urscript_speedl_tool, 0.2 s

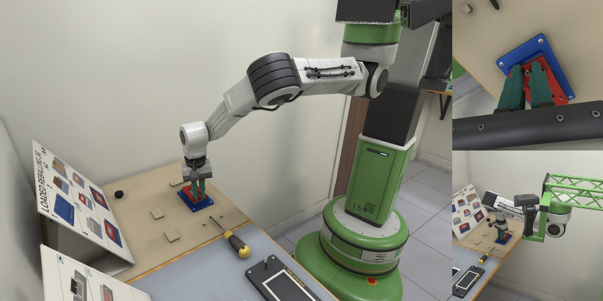R -111 585 785, 1 100 0, -98 1 -22, 14. Base. Camera 630, -1 47 88, 100 3 0

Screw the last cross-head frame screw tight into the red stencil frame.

speedl(in_tool([0.002, 0.000, 0.001, -0.04, -0.02, -0.01]), a=5)
rq_move(255)
set_base([0.000, 0.000, 0.00])
